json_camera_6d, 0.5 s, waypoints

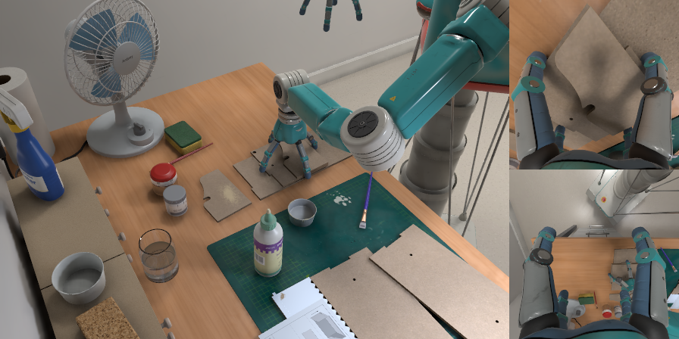R 195 -400 1255, 2 72 69, -25 67 -70, 126, tips 0 -73 123, 72 0 123, 0 72 123, -72 0 123. L 88 -29 1252, 2 75 66, 85 -36 39, 126, tips 0 81 118, 82 0 118, 0 -80 119, -80 0 119. Camera 1610, -1 -72 -69
{"right": {"position": [0.195, -0.400, 1.255], "rotation": [0.969, 0.160, -0.189, -0.247, 0.673, -0.697], "gripper": 0.126, "thumb": [0.000, -0.073, 0.123], "index": [0.072, 0.000, 0.123], "middle": [0.000, 0.072, 0.123], "ring": [-0.072, 0.000, 0.123]}, "left": {"position": [0.088, -0.029, 1.252], "rotation": [-0.530, -0.556, 0.640, 0.848, -0.363, 0.387], "gripper": 0.126, "thumb": [0.000, 0.081, 0.118], "index": [0.082, 0.000, 0.118], "middle": [0.000, -0.080, 0.119], "ring": [-0.080, 0.000, 0.119]}}

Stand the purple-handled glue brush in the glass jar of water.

{"right": {"position": [0.195, -0.400, 1.255], "rotation": [0.969, 0.160, -0.189, -0.247, 0.673, -0.697], "gripper": 0.126, "thumb": [0.000, -0.073, 0.123], "index": [0.072, 0.000, 0.123], "middle": [0.000, 0.072, 0.123], "ring": [-0.072, 0.000, 0.123]}, "left": {"position": [0.088, -0.040, 1.241], "rotation": [-0.531, -0.556, 0.639, 0.848, -0.361, 0.389], "gripper": 0.126, "thumb": [0.000, 0.092, 0.110], "index": [0.091, 0.000, 0.111], "middle": [0.000, -0.091, 0.111], "ring": [-0.091, 0.000, 0.112]}}
